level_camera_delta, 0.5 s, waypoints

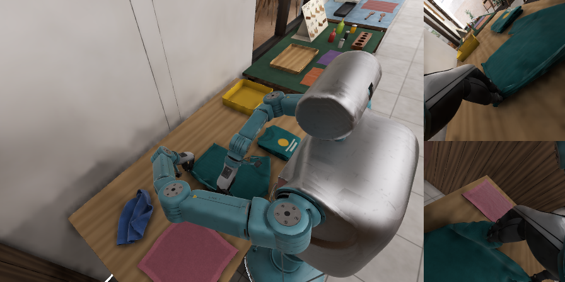R 4 815 435, 0 100 0, -66 0 -75, 0, tips 14 43 125, 22 49 125, 3 50 126. L -170 866 590, 0 100 -1, -63 -1 -78, 0, tips 14 -39 126, 21 -52 126, 4 -50 125. Base. Camera 1719, -5 75 66, 100 7 0

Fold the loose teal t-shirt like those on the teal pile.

R535507545500480500500t505533485i496480490m502488493 L511500516500500500500t504466484i498523489m501509495 B500500500
